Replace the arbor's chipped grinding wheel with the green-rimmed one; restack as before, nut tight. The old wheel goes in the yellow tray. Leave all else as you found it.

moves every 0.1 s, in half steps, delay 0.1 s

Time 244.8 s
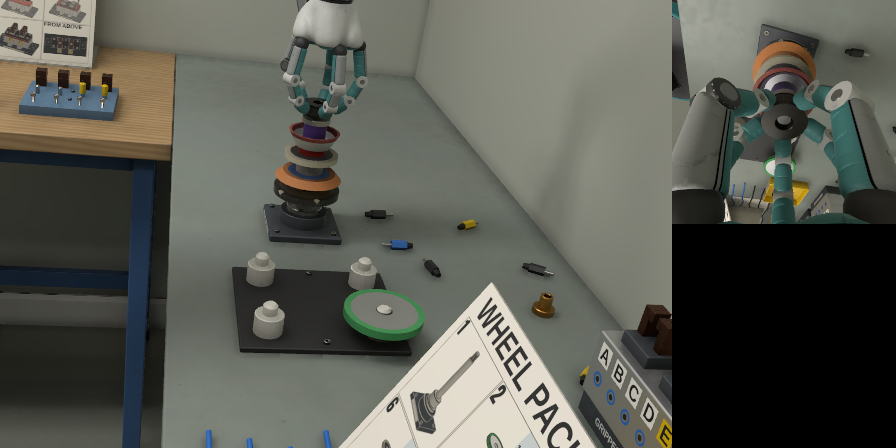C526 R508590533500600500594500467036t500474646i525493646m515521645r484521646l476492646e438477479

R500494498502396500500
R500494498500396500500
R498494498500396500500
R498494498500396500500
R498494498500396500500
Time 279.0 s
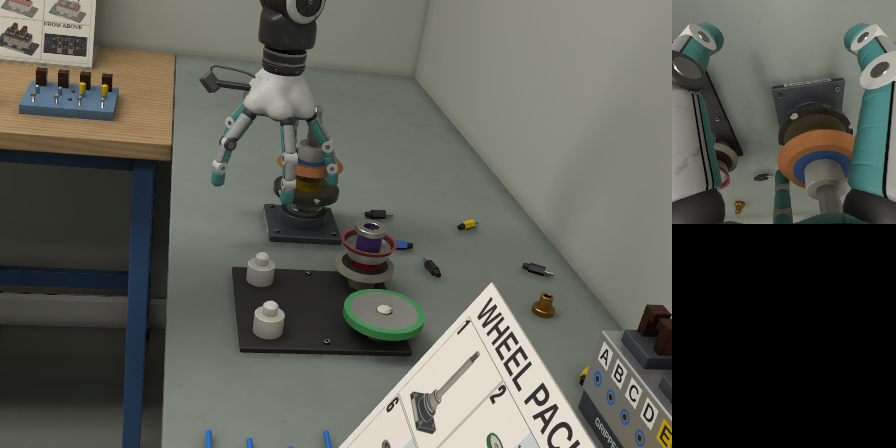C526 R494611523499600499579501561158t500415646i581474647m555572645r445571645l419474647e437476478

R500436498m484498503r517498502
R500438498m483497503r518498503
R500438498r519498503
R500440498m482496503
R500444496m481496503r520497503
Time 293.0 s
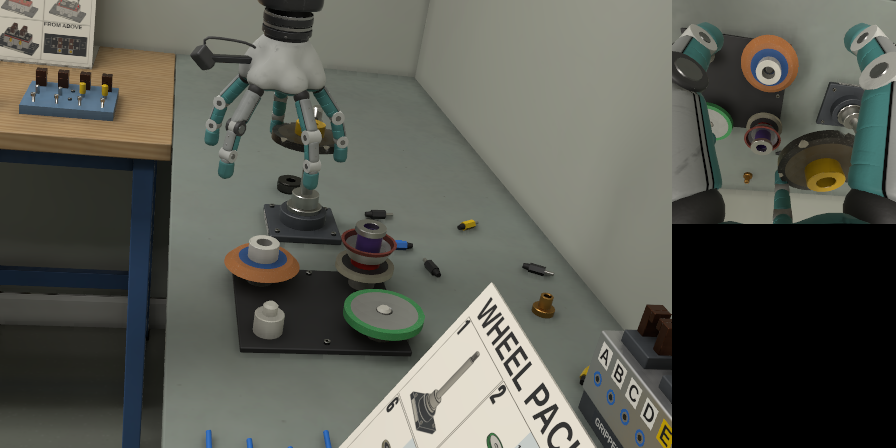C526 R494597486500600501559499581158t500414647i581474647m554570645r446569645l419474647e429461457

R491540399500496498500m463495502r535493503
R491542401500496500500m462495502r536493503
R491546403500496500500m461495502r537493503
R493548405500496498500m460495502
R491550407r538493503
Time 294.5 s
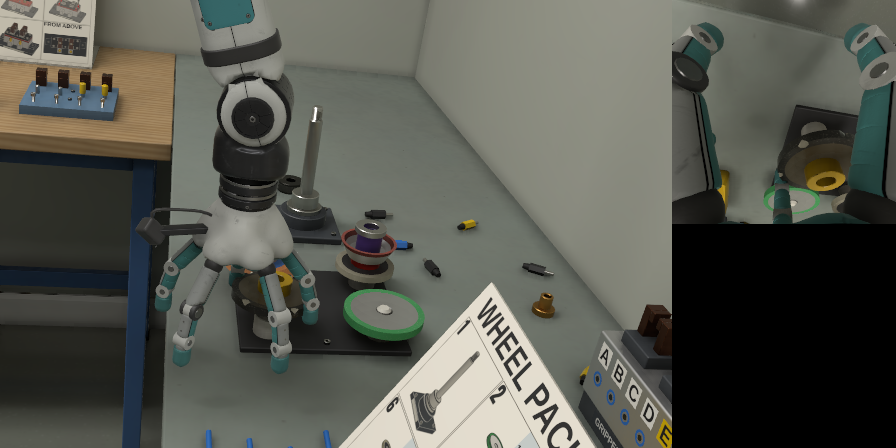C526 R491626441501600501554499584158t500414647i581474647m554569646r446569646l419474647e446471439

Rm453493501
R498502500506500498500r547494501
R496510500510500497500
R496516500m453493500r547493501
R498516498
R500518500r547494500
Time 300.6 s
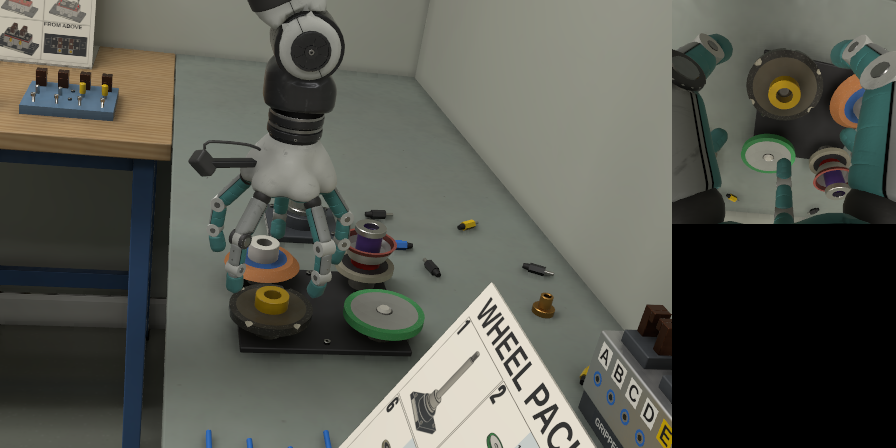C526 R500613456500600500554500584126t500424647i567478647m540555646r460556647l435479647e441467447

Rt500508500i489503500m493491500r507491500l511504500
Rt500509500i489504500m493491500r507491500l511504500
Rt500509500i489504500m493491500r507491500l511504500
Rt500509500i489504500m493491500r507490500l511503500
Rt500509500i489503500m493490500r507490500l511503500
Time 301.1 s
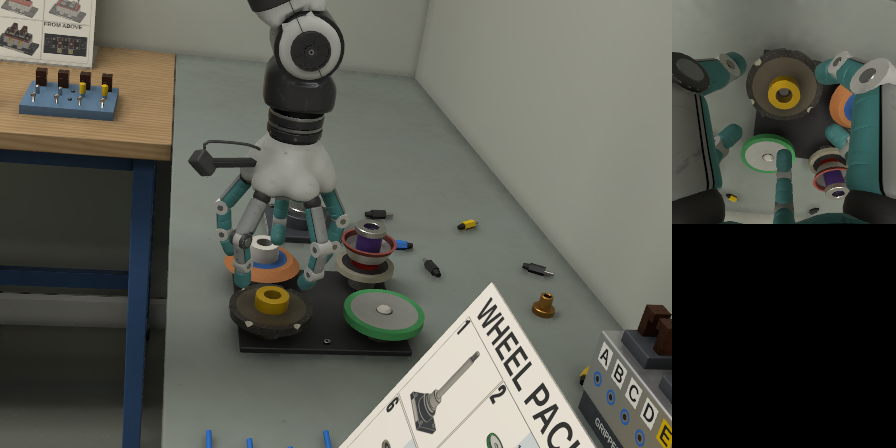C526 R500613456500600500554500584090t500440647i550484647m529540647r471540647l453485647e441467447

Rt500509500i489503500m493490500r507490500l511504500
Rt500510500i489504500m494491500r506491500l511504500
Rt500510500i494502500m497496500r503496500l505502500
Rt500511500i495502500m498497500r502497500l504501500
Rt500511500i496501500
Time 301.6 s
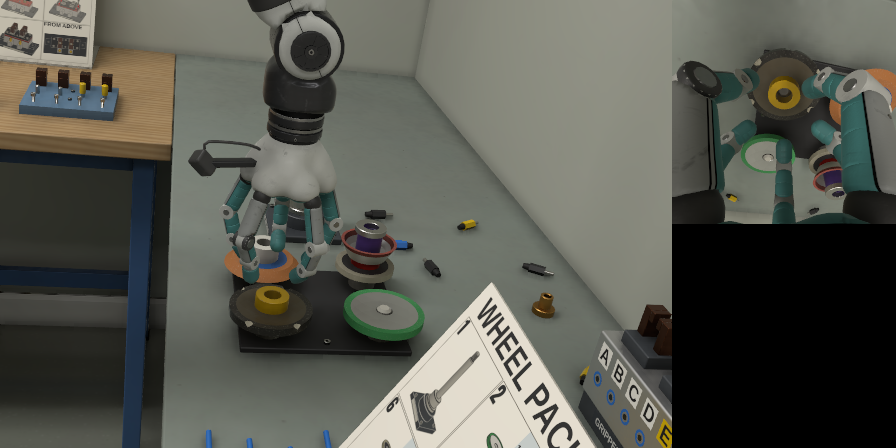C526 R500613456500600500554500584063t500456647i537488647m521530647r478530647l465489647e441467447

Rt500503499i496501499m498497499r503496499l504501499
Rt500510496i483505494m490487494r510486494l516505494
Rt500503500i499500500m500500501r500499500l500500501
Rt500505499i495502498m497496498r503496498l505502498
Rt500499502i507498503m505506503r495507503l492498503
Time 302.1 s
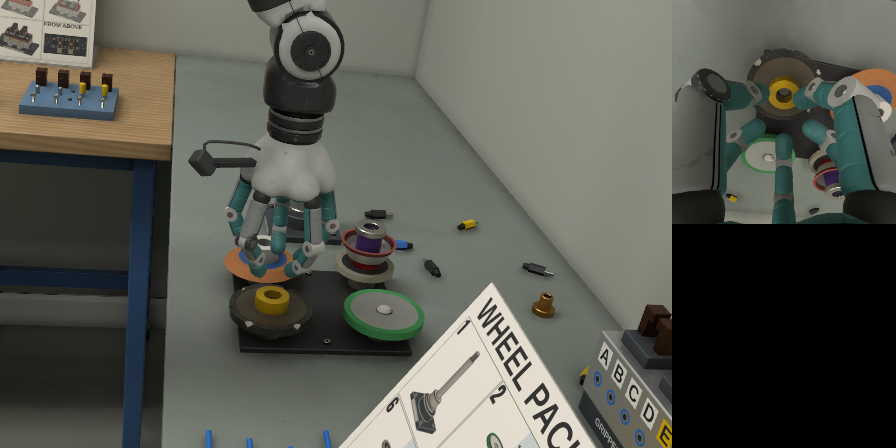C526 R500613456500600500554500584046t500465646i528491645m517524645r483523645l472491645e441467447

hold
Rt500499501
Rl498499500
Ri501500500
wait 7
R500516498
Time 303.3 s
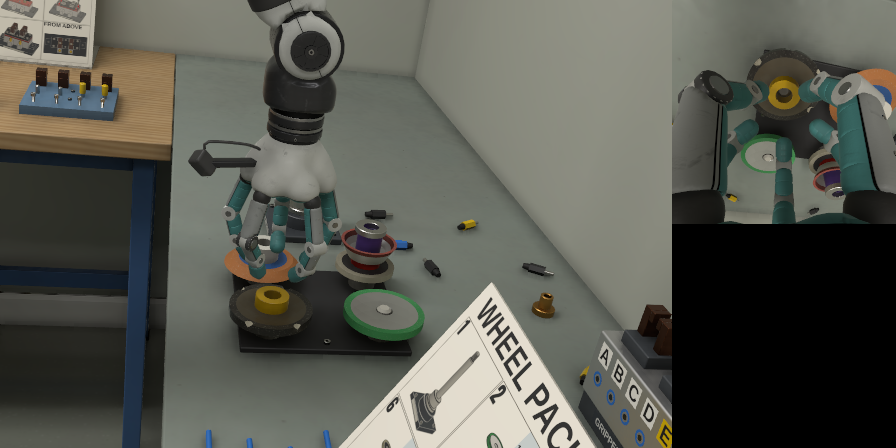C526 R500613456500600500554500584054t500465647i533489647m520528647r479528647l467489646e441467447

R500534498
R500544500
R498544500
R496536500
R498526498
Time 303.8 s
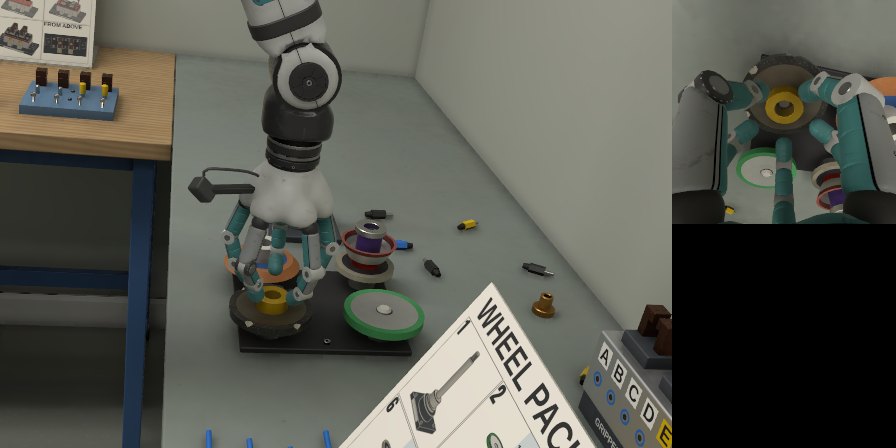C526 R500623456499600500554500584054t500465647i533489647m521528647r479528647l467489646e448474448

R498512498
hold
R498498500
Rt500502500i498501500m498498500r502498500l501500500
Rt500505500i494502500m496495500r504495500l504501500
Rt500508500i491503500m495493500r505493500l508502500
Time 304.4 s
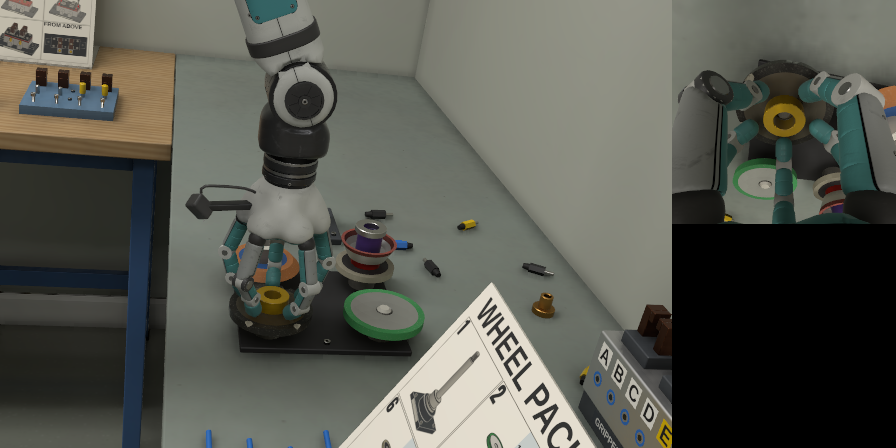C526 R500625456500600500554500584053t500465647i533490647m520528647r480528647l467489646e449475448

Rt500510500i490503500m494491500r506491500l510503500
Rt500511500i489503500m493491500r507491500l511504500
Rt500503500i494502499m498497499r502497499l509503500
Rt500510494i485505492m490487491r510487491l513504493
Rt500520487i472509481m482475480r518475480l526508482
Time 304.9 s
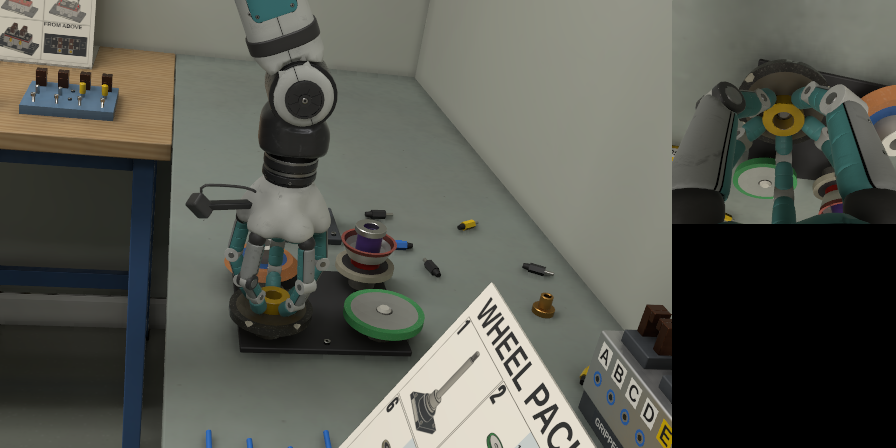C526 R500625456500600500554500584036t500474648i524492648m515521648r485521648l476492648e449475448

Rt500522487i470510479m481474479r519474479l528509480
Rt500519489i473509482m483477483r518477482l526508483
Ri474509483
Rl526508484
Rt500519490
R498496498
R500486498
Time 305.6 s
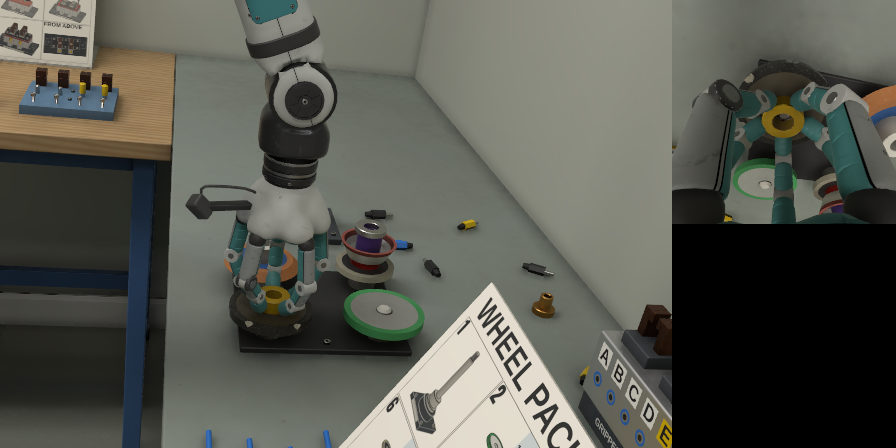C526 R500625456500600500554500584033t500475646i522493647m514519646r485519647l476492646e449475448

R502476500
R514476503
R528484503
R552490507
R572494510
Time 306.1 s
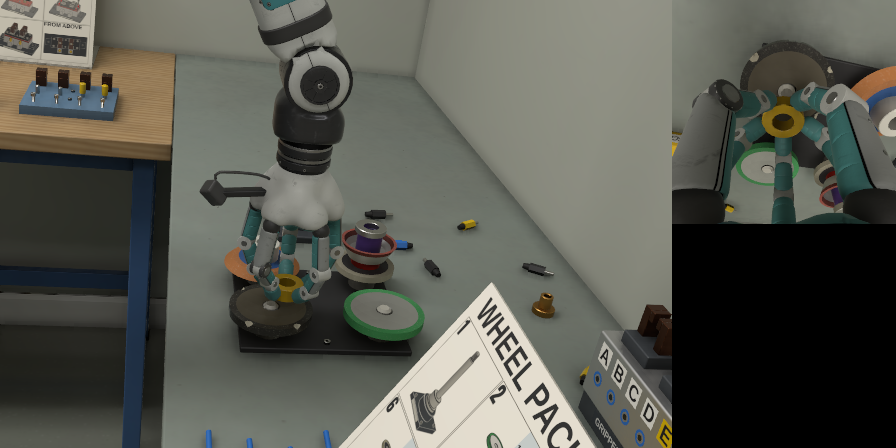C526 R507621457500600500554500584033t500475646i522493647m514519646r485519647l476492646e449475448

R585498515
R589500515
R583502512
R570502510m482478484l526507484
R550502509
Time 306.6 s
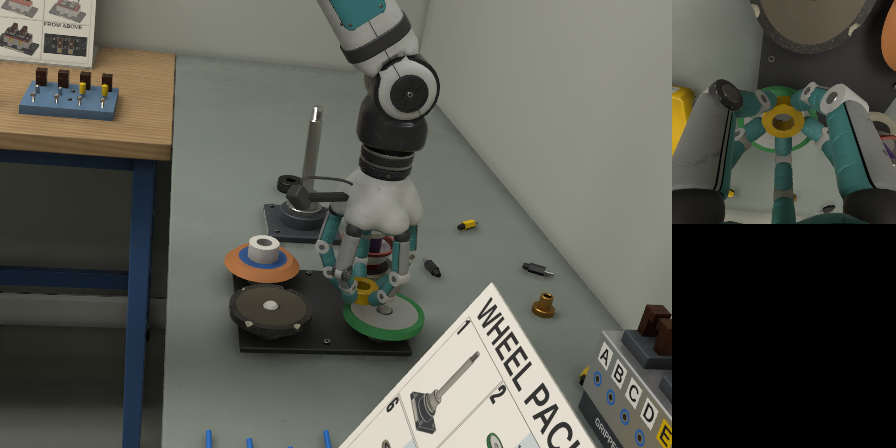C526 R530621461499600500554500584033t500475646i522493647m514519646r485519647l476492646e459487449

R532500506
R516498503
hold
hold
Rr519478483
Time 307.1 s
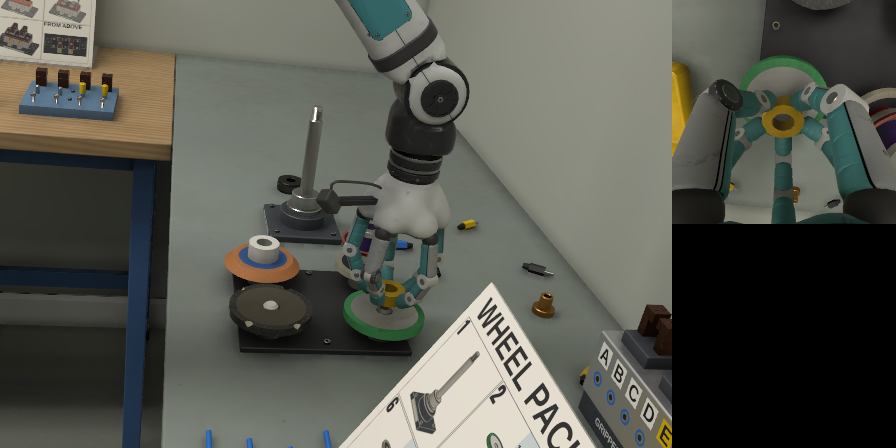C526 R535621462500600500554500584033t500475646i522493647m514519647r485519647l476492646e460490450

R498500498
R498506498
R496512498500500498500
R496516500
R496516500
R498510500
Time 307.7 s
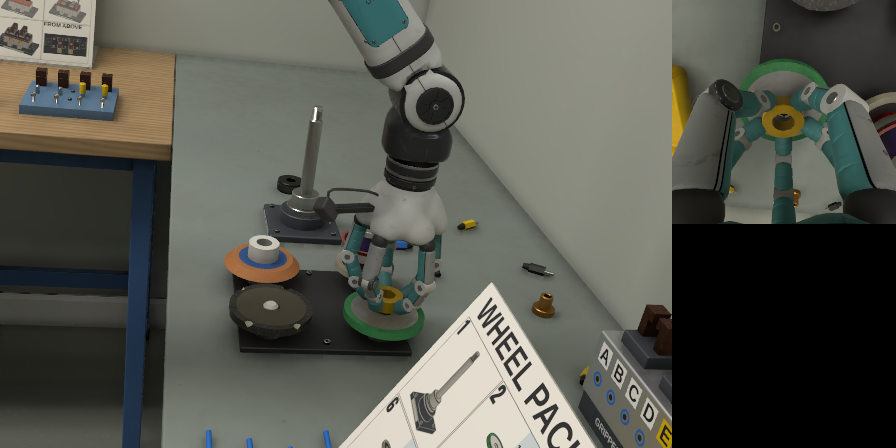C526 R534624462500600500554500584033t500475646i522493647m514519647r485520647l476492646e461491450

hold
Rt500520489i472509481m481477482r520477481l528507482
Rt500518491i474509483m482478484r519478483l527507484
Rt500514493i480507488m486483488r515483488l521505488
Rt500505498i493502497m495494497r505494497l507502497
R500496500t500499500i500500501m500500501r500500501l499500500
Ri501500500m500501500r500501500
R498498498m500500499r500500499
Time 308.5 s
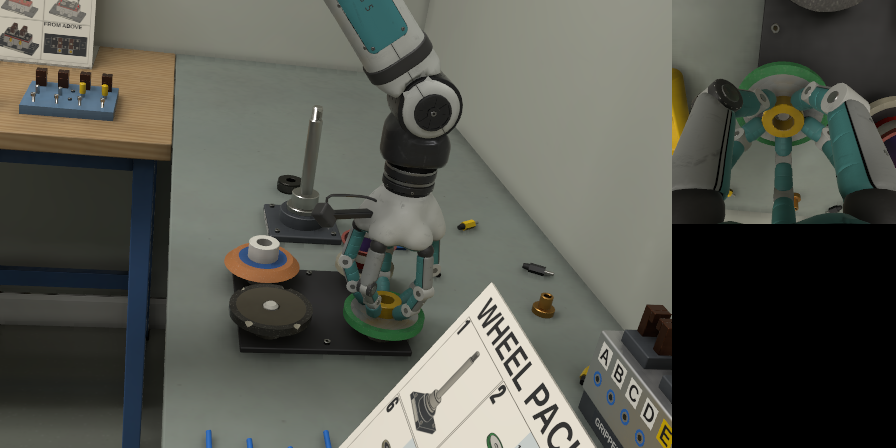C526 R535625462500600500554500584036t500473646i524492648m515521648r484521648l474492647e462492450

Rt500500499i500500499m500500499r500500499l500500499
Rt500498499i502499499m501502499r499502499l498499499
Rt500493500i508497500m505507500r496506500l494498500
Rt500491500i510497499m506508499r495508499l492497500
Rt500494501i507498500m504505500r497505500l495498501
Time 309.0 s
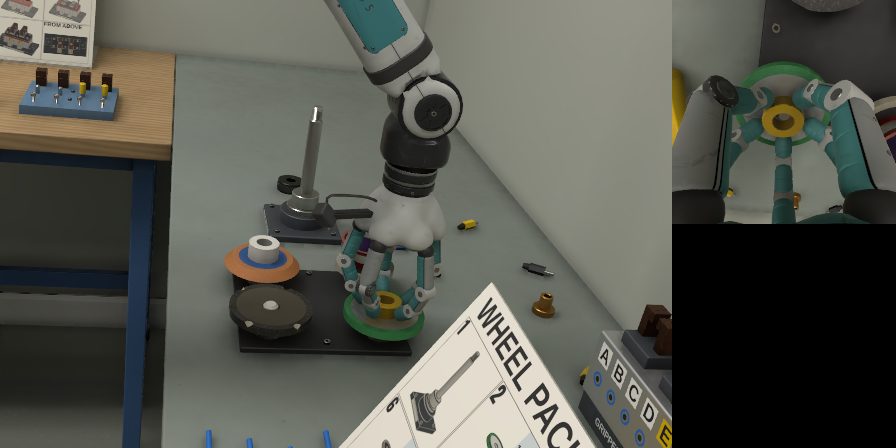C526 R534625462500600500554500584046t500469646i529491647m518525647r482525647l470490646e462492450

Ri503499500
hold
Rt500501500
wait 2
R498484500500498500500
R498472500500496500500t500498500i502499500m501501500r499501500l498500500
R500470496500492500500t500495500i505498500m503504500r497504500l495499500
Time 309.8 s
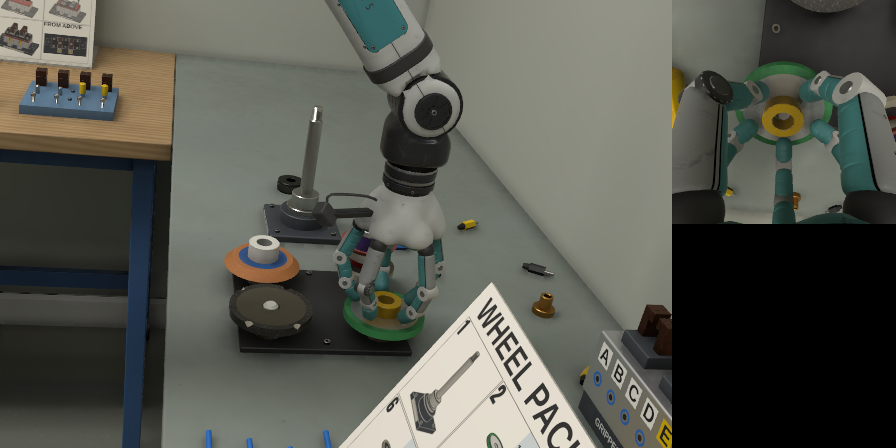C526 R535623462501600500553500585054t500465647i533489646m521528646r479528647l467489647e460490450

R500476492500486500500t500491500i508497500m505507500r495507500l492498500
R503482488500482500500t500490500i510497500m506509500r494509500l490497500
R503488484500480500500t500489500i511497500m506509500r493509500l489496500
R505492480500476500500t500489500i511497500m507509500r493509500l489496500
R505494478500474500500t500489500i511497500m507509500r493509500l489496500
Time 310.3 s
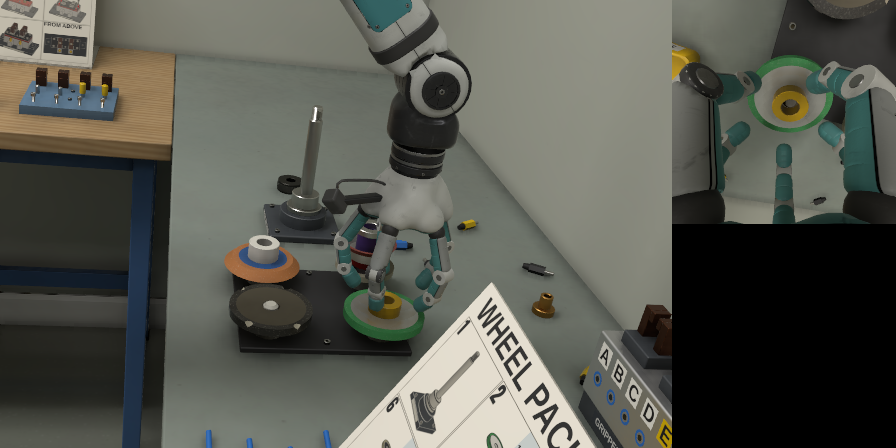C526 R535618459501600500540500592080t500451647i546485647m528539647r472539647l454485647e460488448

R505498476500472500500t500489500i511496500m507510500r493510500l489496500
R505500476500472500500t500489500i511496500m507510500r493510500l489496500
R505502478498472500500t500489500i511496500m507510500r493510500l489496500
R505502480498472500500t500489500i511496500m507509500r493509500l489497500
R505504480500472500500t500489500i511497500m507509500r493509500l489497500
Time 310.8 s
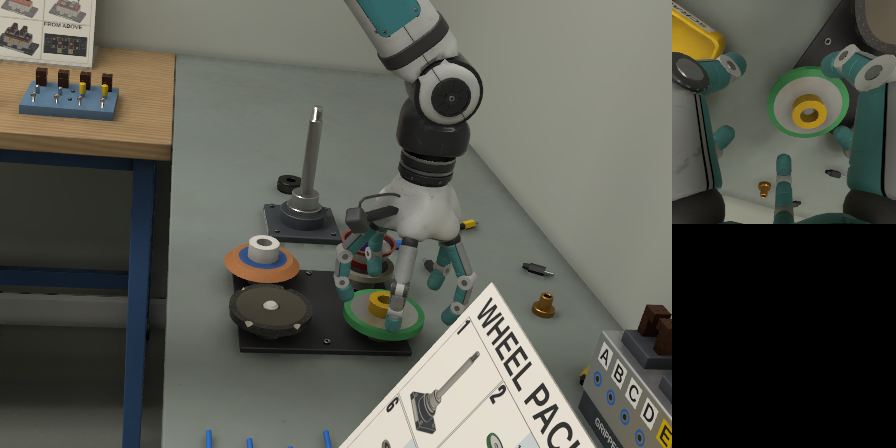C526 R537619454500600500516500599112t500435647i561480647m538552647r462552647l439480647e460489446

R505504478500472500500t500489500i511497500m506509500r494509500l489497500
R505504478500472500500t500488500i511497500m506509500r494509500l489496500
R505506478500472500500t500491500i511496499m506509499r494509499l489496499
R505508478500472500500t500489499i510496499m507509499r493509499l489496499
R505508478500474500500t500491498i510496498m507509498r493509498l490497498
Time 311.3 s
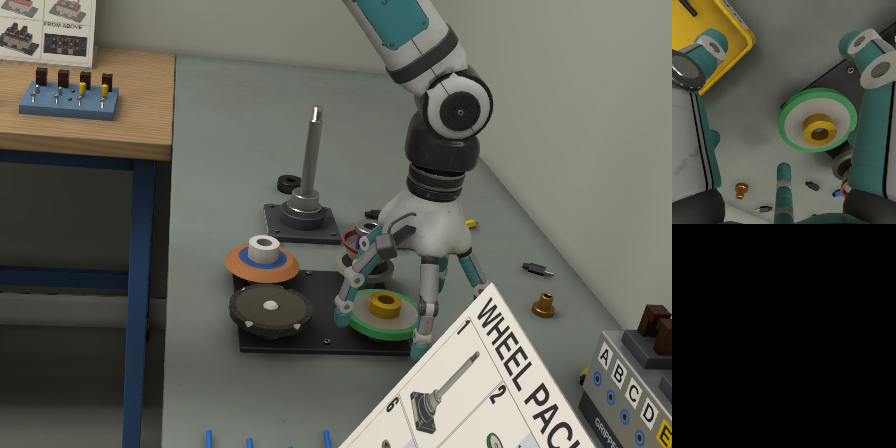C526 R539620448500600500489500599148t500417647i578475647m548566647r452566647l422475647e462491443

R505506480500480500500t500490496i510497496m507509496r493509496l490497496
R503504482500486500500t500490495i510497495m506509495r494509495l490497495
R501504486500490500500t500488493i511497493m506509493r494509493l489497493
R500504492500494500500t500489492i511496492m507509492r493509492l489496492
Rm505507494r495507494
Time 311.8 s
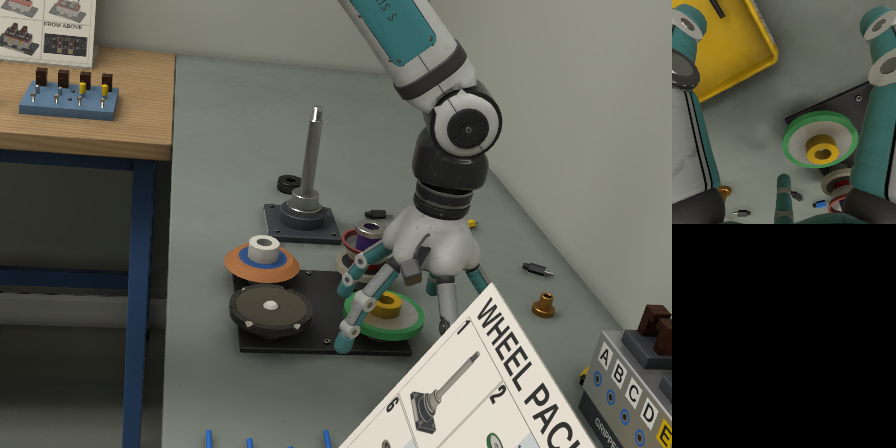C526 R541623443499600500471500596158t500398640i595469640m559581640r441581640l404469641e464494440

R498498498t500496497
hold
Rl499500499
hold
hold
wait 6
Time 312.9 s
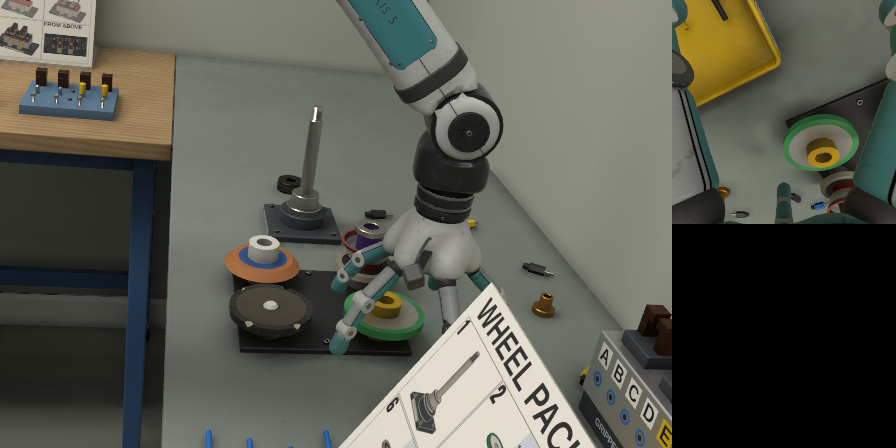C526 R541623442499600500471500596158t500393635i601467635m563586636r437586636l398467635e464494440

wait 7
R498498502
hold
hold
hold
R496510502
R496522506
R496528508
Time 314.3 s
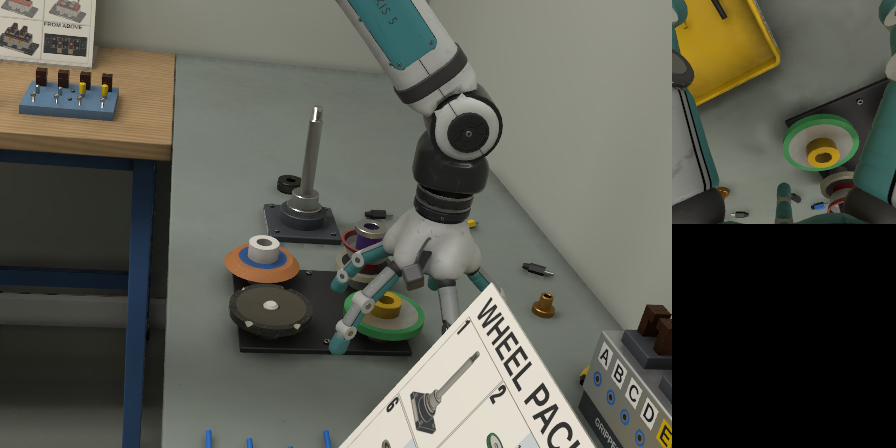C526 R541624443499600500471500596158t500393635i601467635m563586636r437586636l398467635e464494440

R496528506
R496524504
R496518504500500498500
R496510502
hold
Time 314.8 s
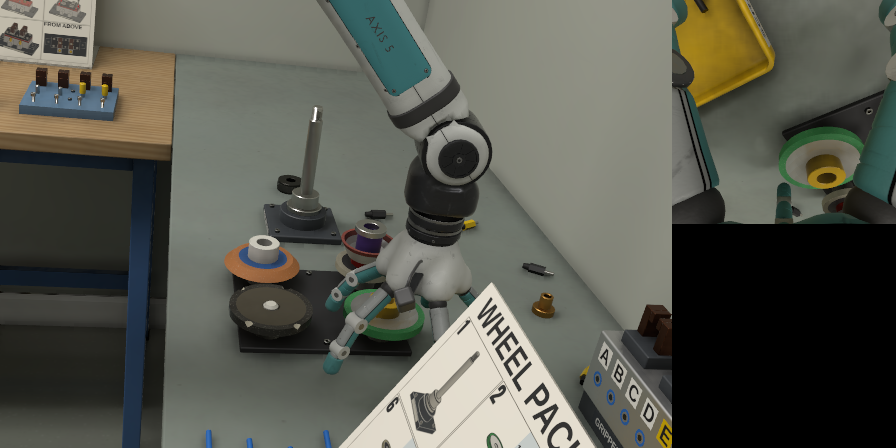C526 R540631444500600500471500596158t500393635i601467635m563586636r437586636l398467635e466498441

hold
Rt500504503i498501502m498497503r502497503l503501503
Rt500507505i495502504m496494505r504494505l507502505
Rt500510507i492503507m494492507r506491507l510503507
Rt500510507i490504507m493491507r507491507l511504507
Rt500510507i489504507m493491507r507491507l511504507
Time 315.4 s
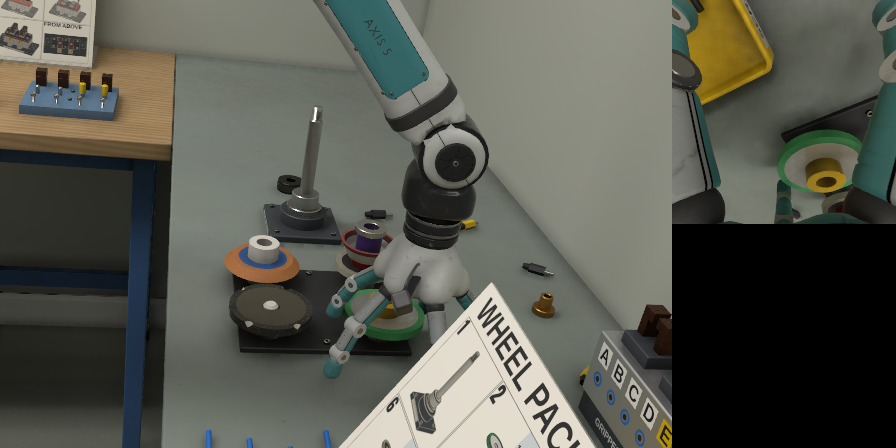C526 R540632444500600500471500596158t500401641i596469640m558580641r442580641l406469641e466499441

Rt500509504i489504505m500501500r500501499l510504504
Rt500509502i490503503m500501499r499502498l506502502
Rt500502500i493502503m492490505r508490505l507502503
Rt500510503i479506506m481475509r519475510l521507506
Rt500522504i463512505m471461509r529461509l539512505
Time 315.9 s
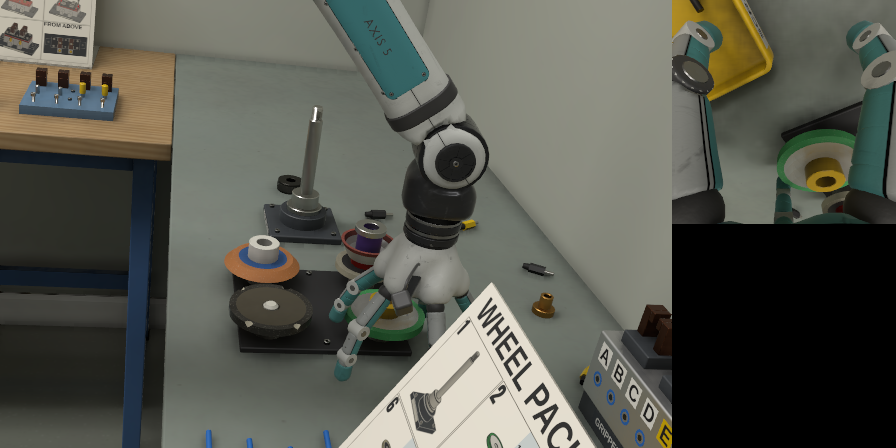C526 R540632445500600500471500596158t500413647i581474647m556575644r443576644l419474647e466499441

Rt500525504i461513502m468461505r532460506l540513502
Rt500515501i476508499m471471503r530468504l525508499
Rt500477495i531490495m501510498r501506499l469490495
Rt500477496m501514497r501510498
Rt500483496i531490495m500515496r502511498
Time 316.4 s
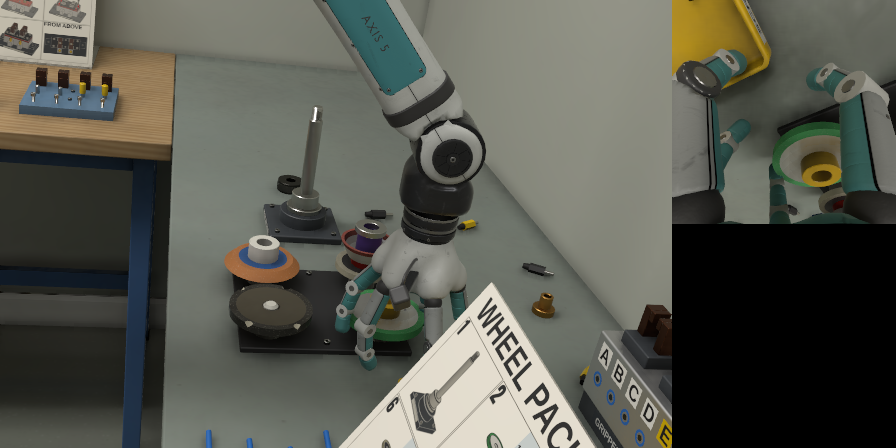C526 R540631445500600500470500596146t500422649i561480651m556560648r444562647l440481652e466498441

Rm497509497r505506499l487496496
Rm494507499r507504500
Rm492505500r509503500
Rt500501500m490503501r510503501
R498496504t500501500m489502502r511502502
